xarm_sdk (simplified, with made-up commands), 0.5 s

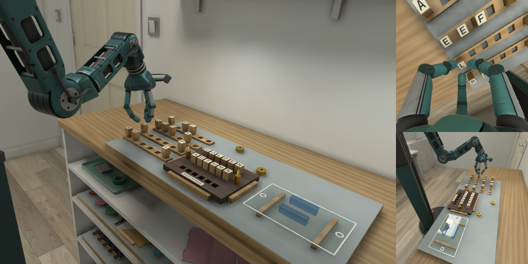R 465 -150 81, -11 -14 -98, -99 11 9, 25, tips 0 -21 152, 18 10 153, -18 10 152. Base. Camera -396 -437 402, 92 11 -37, 14 -99 6
arm.set_servo_cartesian([465.4, -150.3, 81.4, 174.8, -8.6, -95.8])
arm.set_gripper_position(141)
arm.move_thumb(0.0, -20.5, 152.4)
arm.move_index(18.2, 10.5, 152.7)
arm.move_middle(-17.6, 10.1, 152.1)
base.move(0.0, 0.0, 0.0)

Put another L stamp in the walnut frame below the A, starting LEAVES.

arm.set_servo_cartesian([465.6, -150.7, 67.1, 175.0, -8.5, -95.7])
arm.set_gripper_position(140)
arm.move_thumb(0.0, -20.7, 152.4)
arm.move_index(18.8, 10.8, 152.4)
arm.move_middle(-17.5, 10.4, 152.0)
